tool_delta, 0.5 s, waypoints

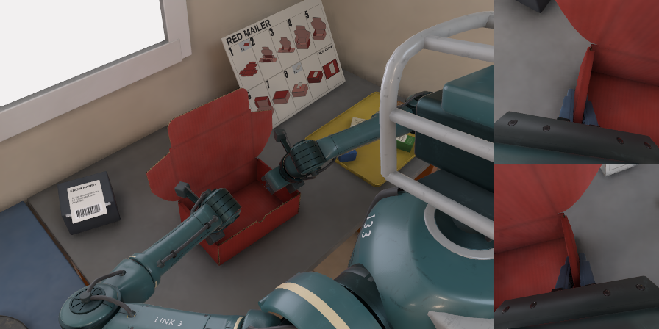R 60 804 763, -29 85 44, 79 -4 61, 12. L -125 814 617, -34 87 37, 78 3 63, 11. Base. Camera 836, -1 69 72, 100 1 0

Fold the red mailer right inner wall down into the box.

R489498518499499500495 L492498513502502500498 B500500500
